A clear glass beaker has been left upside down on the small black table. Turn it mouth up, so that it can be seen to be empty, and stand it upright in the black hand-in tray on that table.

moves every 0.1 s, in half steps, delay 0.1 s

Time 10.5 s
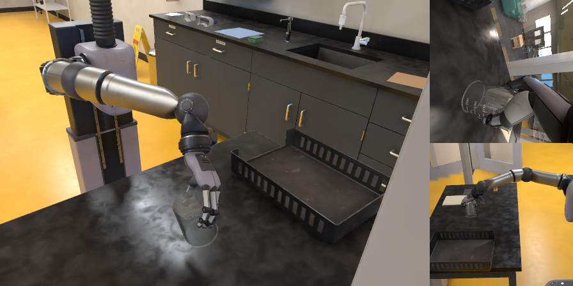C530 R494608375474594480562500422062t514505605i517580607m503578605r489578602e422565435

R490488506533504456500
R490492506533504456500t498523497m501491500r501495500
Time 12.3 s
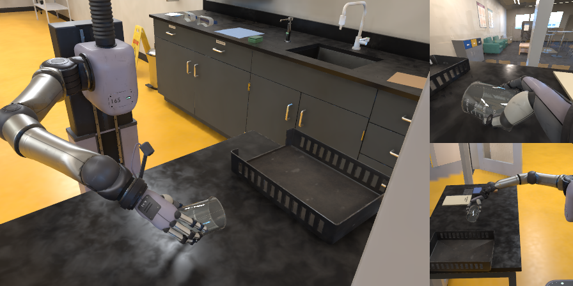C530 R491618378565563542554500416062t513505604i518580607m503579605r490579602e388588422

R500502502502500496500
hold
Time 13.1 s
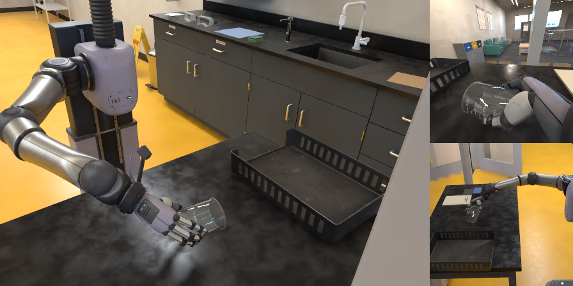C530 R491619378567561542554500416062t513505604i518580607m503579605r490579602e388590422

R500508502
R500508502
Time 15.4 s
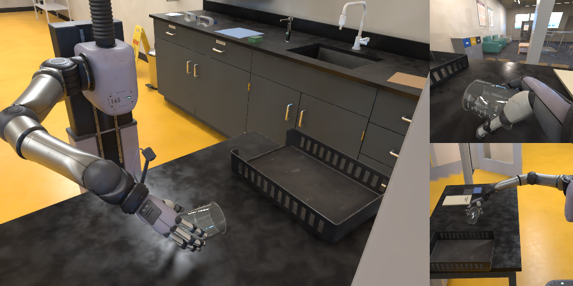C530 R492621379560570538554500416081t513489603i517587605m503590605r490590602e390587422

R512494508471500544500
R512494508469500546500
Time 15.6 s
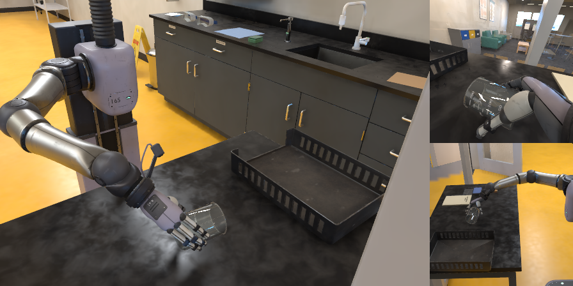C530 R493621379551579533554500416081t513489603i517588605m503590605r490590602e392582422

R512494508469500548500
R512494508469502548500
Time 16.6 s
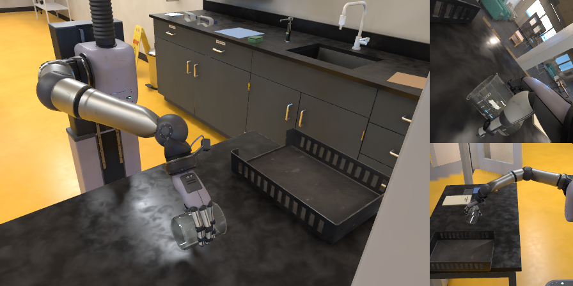C530 R496622380493600495554500416081t513489603i517588605m503590605r490590602e416569430

R514502510471500548500
R514502510471500546500
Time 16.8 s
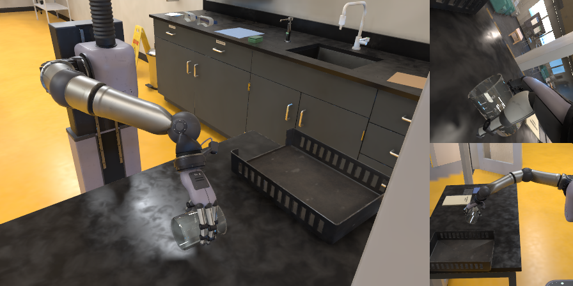C530 R496622380480597487553500415081t513489603i517588605m503590605r490590602e422569433

R514502510471500546500
R512502508469500546500
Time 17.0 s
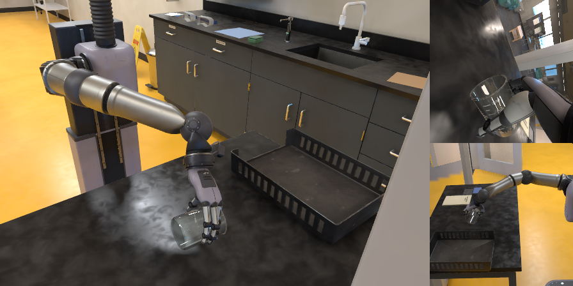C530 R497622380471594482553501415081t513489603i517588605m503590605r490590602e426570435

R512502508471500542500
R510502508478500534500
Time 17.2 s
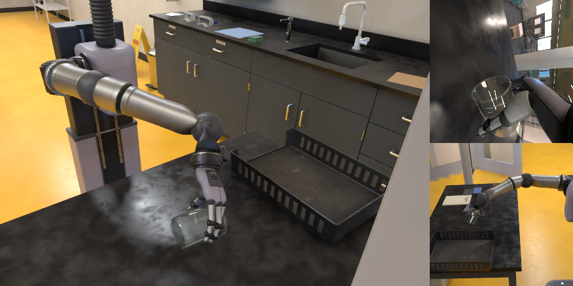C530 R497622381457586473553500415081t513489603i517588605m503590605r490590602e435573442

R508500508484500526500
hold
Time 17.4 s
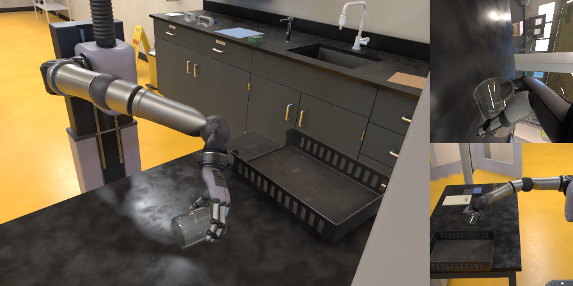C530 R498622381451581469553500415081t513489603i517588605m503590605r490590602e439577446

hold
hold
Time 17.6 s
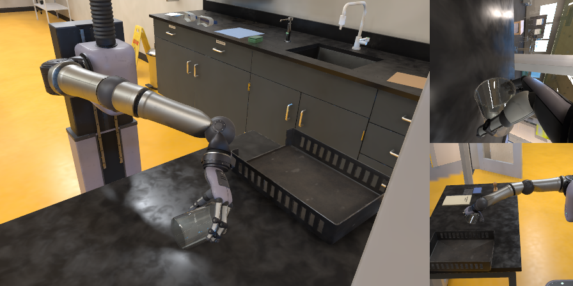C530 R498622381448579468553500415081t513489603i517588605m503590605r490590602e440578447

Ri500502499
hold
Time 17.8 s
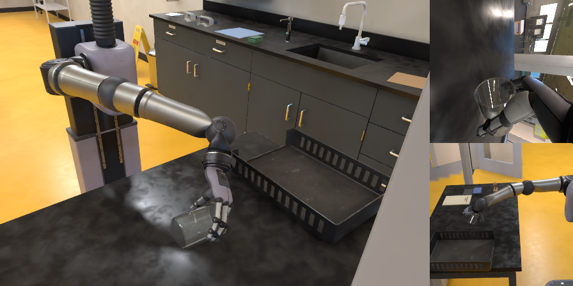C530 R498622381448579468553500415081t513489603i517588605m503590605r490590602e441578448

hold
hold
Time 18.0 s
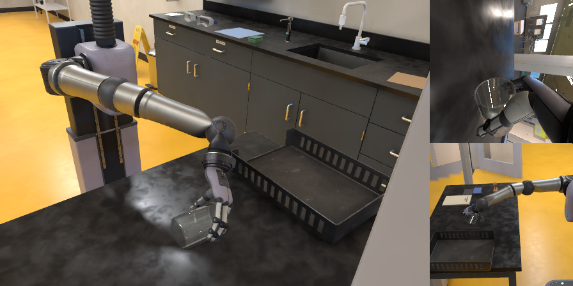C530 R498622381448579467553500415081t513489603i517586605m503590605r490590602e441578448

Rt500510502i500501500m500495500r500495500
hold
Rt500508501
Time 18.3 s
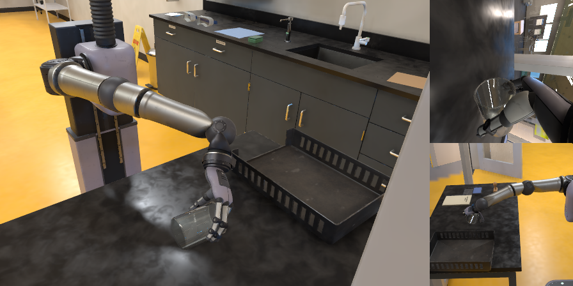C530 R498622381448579467553500415081t513491604i517586605m503589605r490589602e441578448

Rt500505500m500495500r500496500
Rr500496500
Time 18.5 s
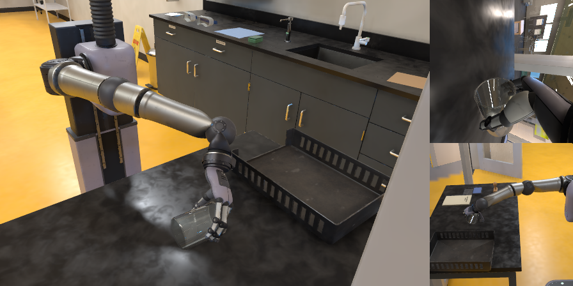C530 R498622381448579467553500415075t513499605i517587605m504585605r490585602e441578448

Rt500504500m500495500r500496500
Rt500504500m500495500r500496500
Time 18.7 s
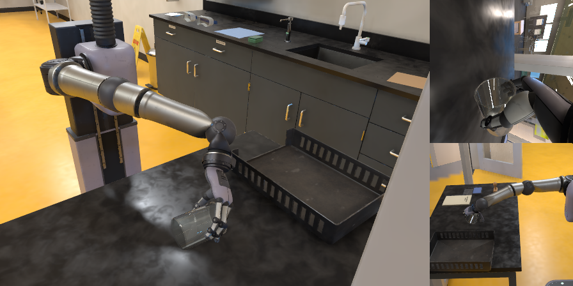C530 R498622381448579468553500415071t513500605i517587605m504581605r490582602e441578448

Rt500499500m500499500r500496500
Rt500508501i500495502m500498500r500498500
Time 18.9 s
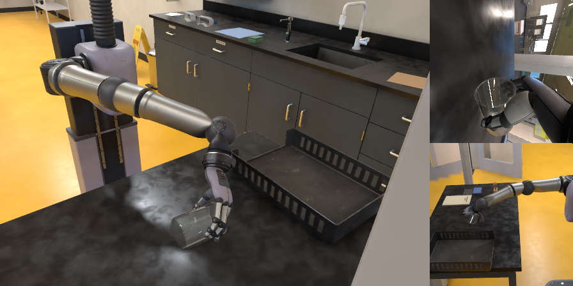C530 R498622381448579468553500415071t513501605i517587605m504581605r490579602e441578448

Rt500518500i500490503m500496500
Rt501526498i500487503m500493500
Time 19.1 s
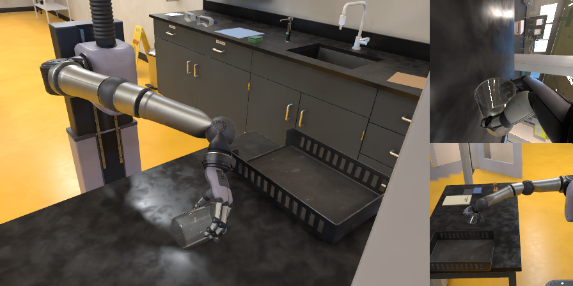C530 R498622381448579468553500415068t513502605i517584606m504581605r490578602e441578448

Rt501524498
Rm500492500
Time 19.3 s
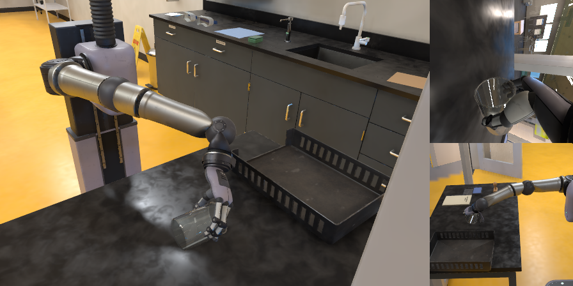C530 R498622381448579468553500415066t512503605i517584606m504580605r490578602e441578448

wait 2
R500490502
R500478502
R498454502502500494500
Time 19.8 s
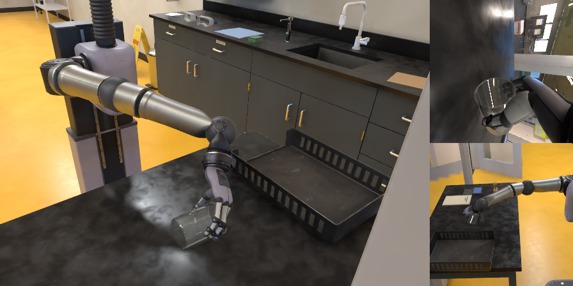C530 R498622381448579468553500415066t513503605i517584606m504580605r490578602e441578448

R498432502506500488500
R496412502512500480500
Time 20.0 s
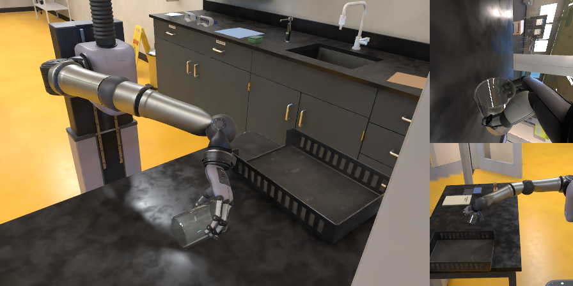C530 R498620381448579468553500415066t513503605i517584606m504580605r490578602e440577447

R494400500518500472500
R496398502520500466500
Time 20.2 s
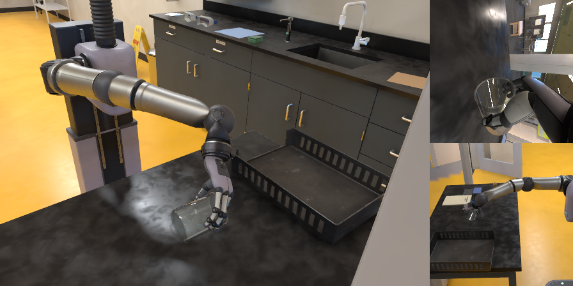C530 R498614381452582470553500415066t513503605i517584606m504580605r490578602e438572446

R498400504522500462500
R506412512524500460500
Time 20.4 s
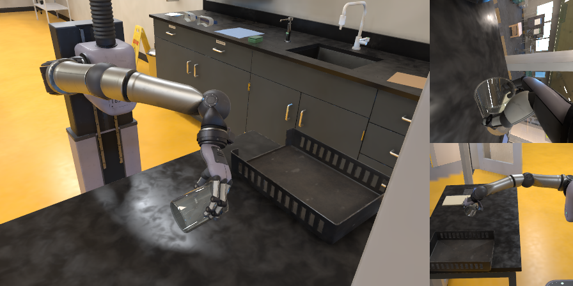C530 R498605381461589476553500415066t513503605i517584606m504580605r490578602e433565443

R516426520524500460500
R530444534524500462500
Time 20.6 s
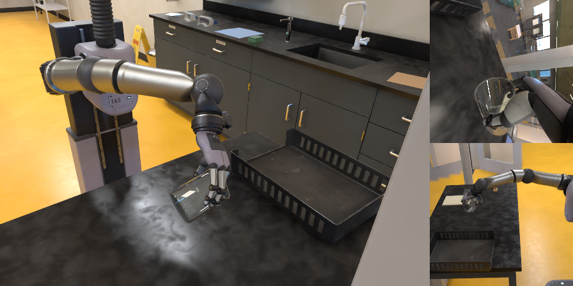C530 R499598382471594482553500415066t513503605i517584606m504580605r490578602e430562441

R541460545524500462500
R555474561524500460500
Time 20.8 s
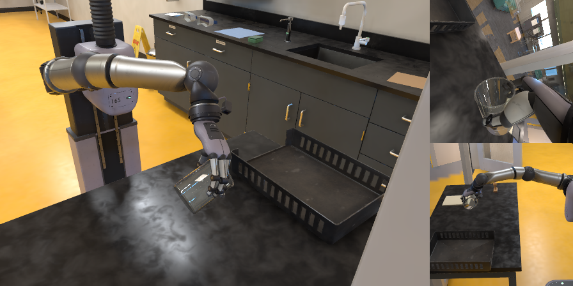C530 R501594385481597488553500415066t513503605i517584606m504580605r490578602e429560441

R567486573524500460500
R579492585524500460500
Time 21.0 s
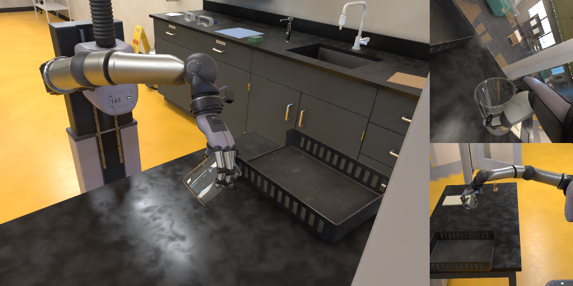C530 R506593389491599495553500415066t513503605i517584606m504580605r490578602e428559441

R589496595524500462500
R597498601524500462500
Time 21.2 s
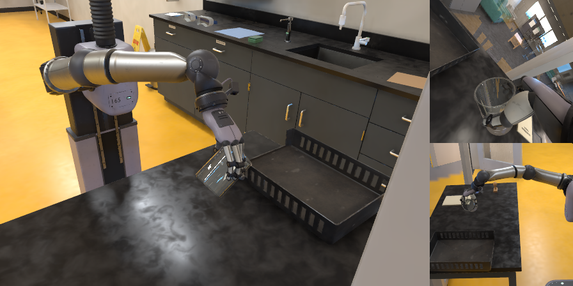C530 R513592396502600501553500415066t512503605i517584606m504580605r490578602e429560442

R601500605524500460500
R601498607524500460500
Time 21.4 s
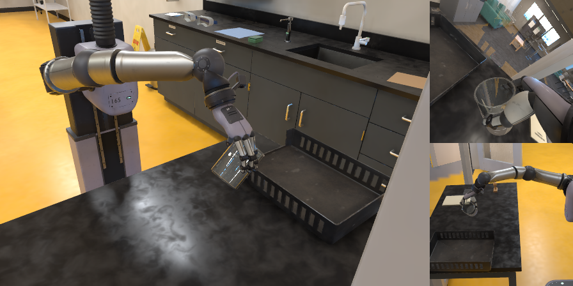C530 R521592404512599508553501415066t512503605i517584606m504580605r490578602e432561444

R601500607524500460500
R599500605524500460500t503523498i500490502
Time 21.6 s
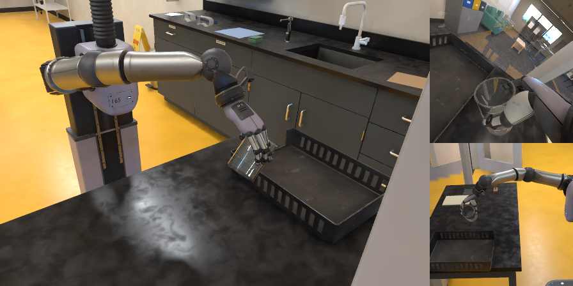C530 R527592410520597513553500415066t512503605i517584606m504580605r490578602e433561444

R595500599524500460500
R587502593524500460500
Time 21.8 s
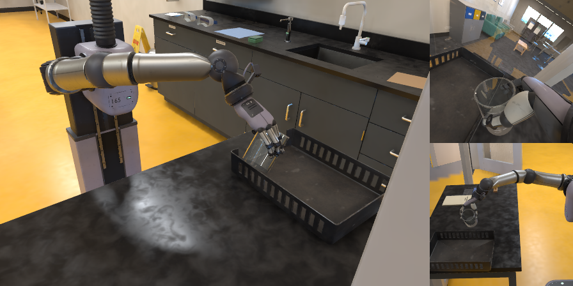C530 R537592420532592521553500415066t513503605i517583606m504580605r490578602e437563448

R577508583524500460500
R565520571524500460500
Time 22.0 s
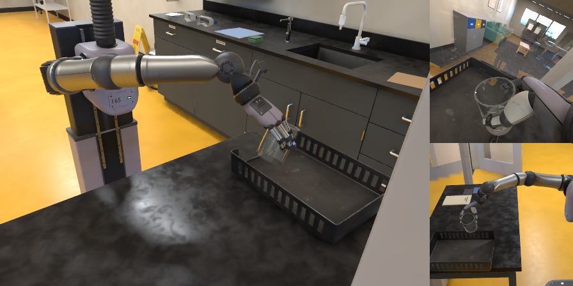C530 R544593428542587527553500415066t514504605i517583606m504580605r490578602e440565450

R553532561524500460500
R541548549522500462500
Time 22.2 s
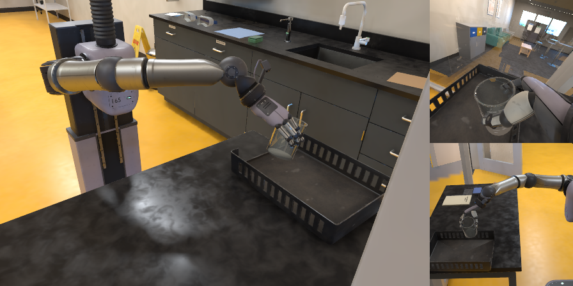C530 R549593432549582531553500415066t514504605i517583606m504580605r490578602e440567450

R532560536520500466500t500523498i500491502
R520568524518500472500
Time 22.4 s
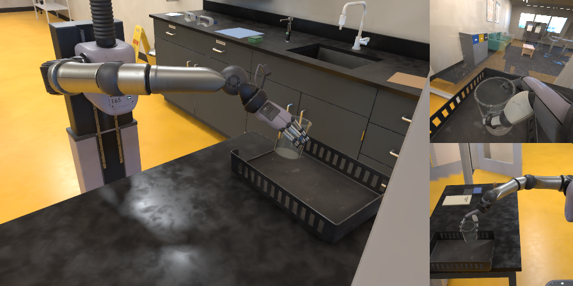C530 R554598437559572537553500415066t514504605i517583606m504580605r490578602e440571448

R510570516514500478500
R504564508
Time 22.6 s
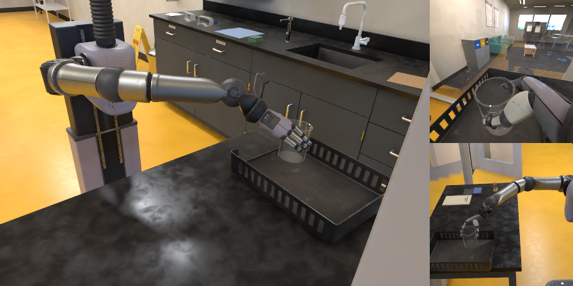C530 R556603439564566540553500415066t513504605i517584606m504580605r490578602e440574447

R500554506
R500540504
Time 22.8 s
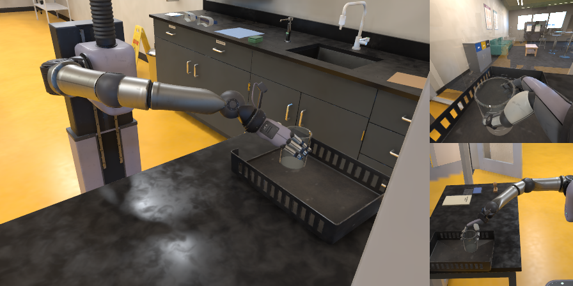C530 R556608439566563542553500415066t513504605i517584606m504580605r490578602e439576447

R498526504
hold
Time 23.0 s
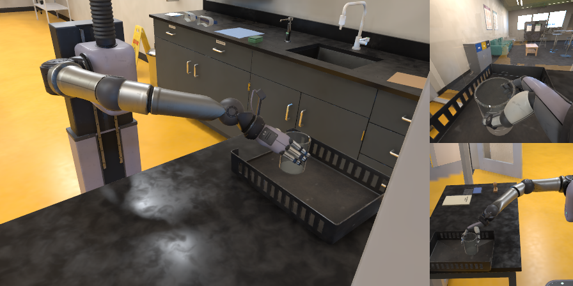C530 R556611439566562542553500415066t513504605i517584606m504580605r490578602e440578447

R498504502
hold
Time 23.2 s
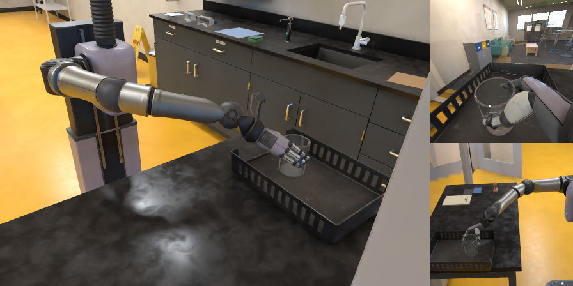C530 R556612439566562542553500415066t513504605i517584606m504580605r490578602e440578447

hold
hold
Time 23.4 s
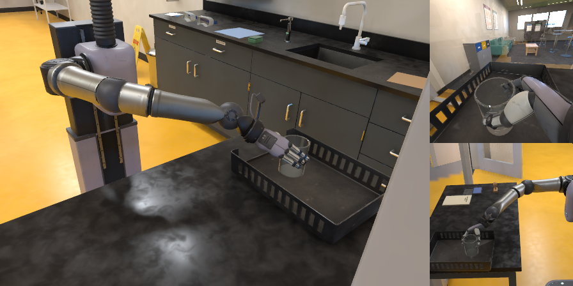C530 R556613439566562542553500415066t513504605i517584606m504580605r490578602e440578446

R500500502
R500504502
R498508502
R498510502
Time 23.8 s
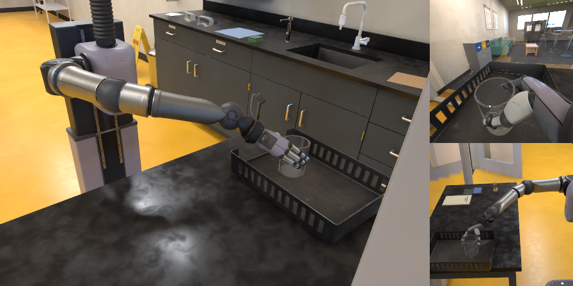C530 R556613439566562542553500415066t513504605i517584606m504580605r490578602e440578447

R498510502
R498508502
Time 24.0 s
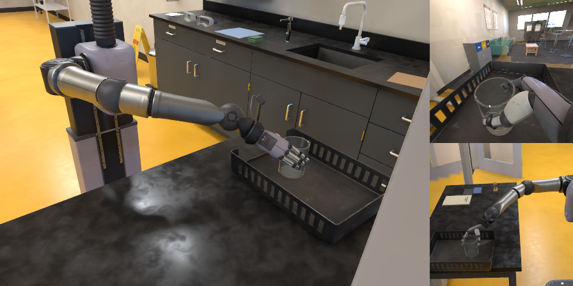C530 R556614439566562542553500415066t513504605i517584606m504580605r490578602e440579447

R500508502
R498508502
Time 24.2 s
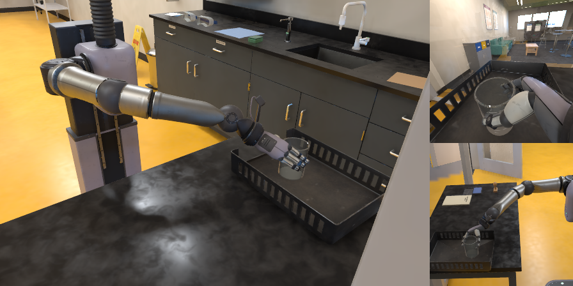C530 R556615439566562542553500415066t513504605i517584606m504580605r490578602e440579447

R500498502
hold
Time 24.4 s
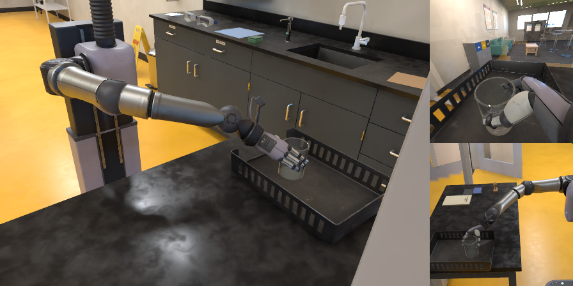C530 R556615439567562542553500415066t514503605i517584606m504580605r490578602e440579447

hold
hold
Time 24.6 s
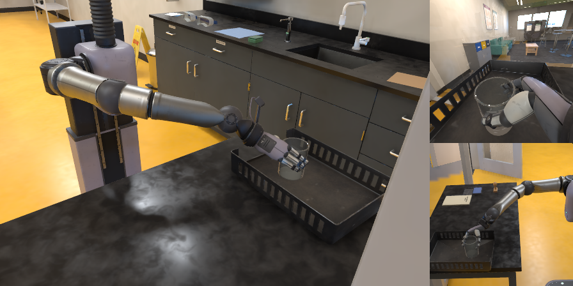C530 R556615439566562542553500415066t514503605i517584606m504580605r490578602e440579447

hold
hold
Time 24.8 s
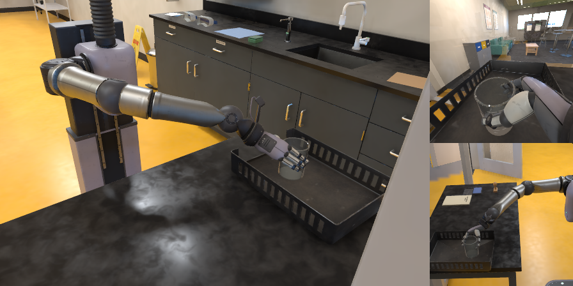C530 R556615439566562542553500415066t514503605i517584606m504580605r490578602e440579447

Rt499521499i500491502m500493500
Rt500509500i500496501m500497500
Rt500499500i500501500m500501500
Rt501499500i500502499m500502500r500502500
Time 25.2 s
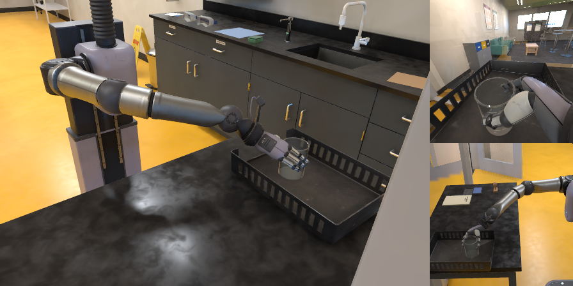C530 R556615439566562542553500415067t513503605i517584606m504580605r490578602e440579447

R500496504t500498500m500503500r500504500
R498496504t500498500m500504500r500505500
